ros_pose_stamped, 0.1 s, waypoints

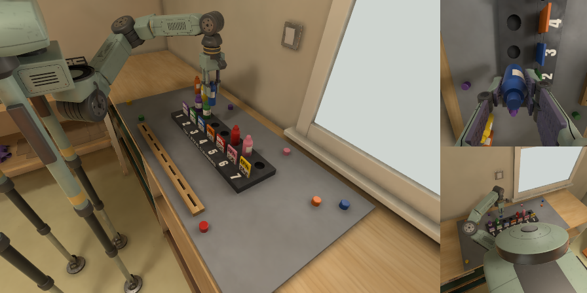R 688 -49 198, 0 1 -100, -100 0 0, 33. Base. Camera 242 -784 606, 43 64 -64, 84 -54 2
pose: {position: {x: 0.6878, y: -0.0489, z: 0.1978}, orientation: {x: -0.707, y: 0.707, z: 0.002, w: 0.002}}
gripper: {position: 0.0333}
base: {forward: 0.0000, left: 0.0000, turn_left: 0.000}

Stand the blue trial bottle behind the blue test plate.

pose: {position: {x: 0.6867, y: -0.0759, z: 0.1351}, orientation: {x: -0.706, y: 0.708, z: 0.000, w: 0.001}}
gripper: {position: 0.0281}
base: {forward: 0.0005, left: 0.0004, turn_left: 0.000}
